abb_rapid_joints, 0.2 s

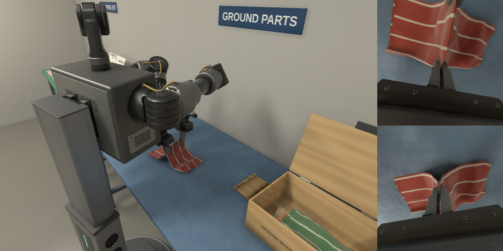R joints 91 -4 -121 88 -59 9 2, 452 -3 91, -11 0 -99, 0 -100 0, 4. L joints 89 -18 -122 120 -73 -26 48, 327 -5 93, 26 0 -97, 0 -100 0, 4. Torso joints 867. Base. Camera -370 -711 803, 68 54 -49, 62 -79 -1
T_ROB_R: MoveAbsJ [91.0,-4.5,-120.7,87.6,-59.0,8.8,2.2], vmax, fine, tool0;
T_ROB_R: g_MoveTo 4.3;
T_ROB_L: MoveAbsJ [89.4,-18.4,-122.3,119.8,-73.1,-26.4,48.4], vmax, fine, tool0;
T_ROB_L: g_MoveTo 3.7;
Set_torso [866.9];
Set_base [0.0,0.0,0.0];

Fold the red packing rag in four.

T_ROB_R: MoveAbsJ [92.6,-4.3,-119.7,88.3,-59.9,10.0,2.6], vmax, fine, tool0;
T_ROB_R: g_MoveTo 6.5;
T_ROB_L: MoveAbsJ [91.4,-17.9,-120.6,121.5,-73.7,-24.7,49.2], vmax, fine, tool0;
T_ROB_L: g_MoveTo 0.0;
Set_base [-0.2,0.0,0.0];
